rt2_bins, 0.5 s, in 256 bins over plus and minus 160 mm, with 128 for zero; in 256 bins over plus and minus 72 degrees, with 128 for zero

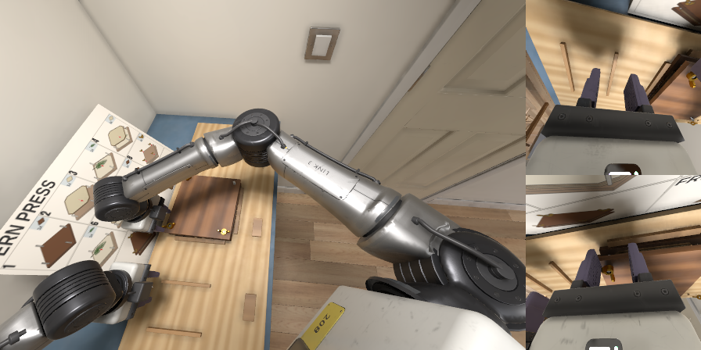R 509 109 81, -1 0 -100, 71 -70 0, 45. L 363 194 113, 0 0 -100, 71 -71 0, 40. Base. Camera 210 -41 604, 36 -31 -88, -65 -76 0

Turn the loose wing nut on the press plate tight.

0 126 95 128 128 128 128 135 128 128 128 128 128 128 146 128 128 128
